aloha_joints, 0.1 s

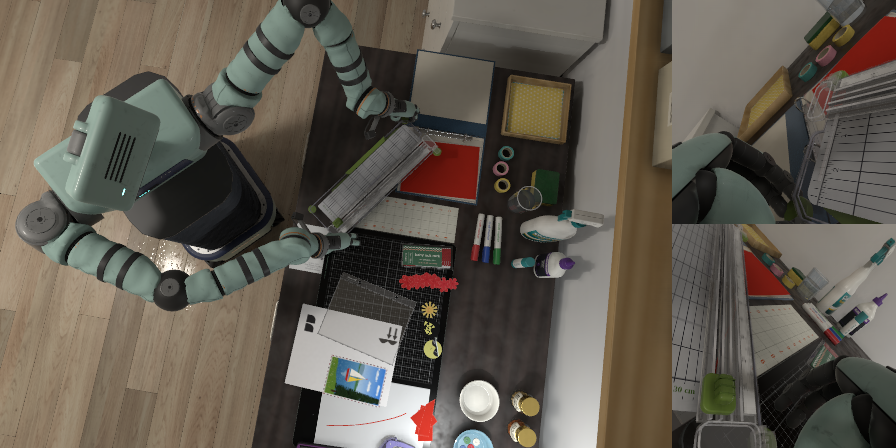R joints 109 0 -87 60 -121 43 -153, 499 296 31, 1 13 -99, 52 84 12, 45, tips 11 10 104, 18 68 105, 1 66 105. L joints 32 135 -72 124 38 -43 144, 324 637 50, 3 18 -98, -48 -86 -17, 14, tips 13 -24 104, 18 -52 105, 4 -50 104. Torso joints 125. Camera 594 212 1238, -12 8 -99, 58 82 0
[0.563, 2.352, -1.264, 2.163, 0.656, -0.758, 2.518, 0.17, 0.013, -0.024, 0.104, 0.018, -0.052, 0.105, 0.004, -0.050, 0.104, 1.905, -0.008, -1.512, 1.041, -2.109, 0.751, -2.664, 0.55, 0.011, 0.010, 0.104, 0.018, 0.068, 0.105, 0.001, 0.066, 0.105, 0.125]

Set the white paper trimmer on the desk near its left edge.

[0.564, 2.356, -1.264, 2.166, 0.655, -0.757, 2.516, 0.00, 0.016, -0.061, 0.084, 0.016, -0.026, 0.092, 0.004, -0.039, 0.098, 1.963, 0.098, -1.508, 1.183, -2.146, 0.813, -2.564, 0.61, 0.013, 0.008, 0.105, 0.018, 0.070, 0.105, 0.003, 0.070, 0.105, 0.125]
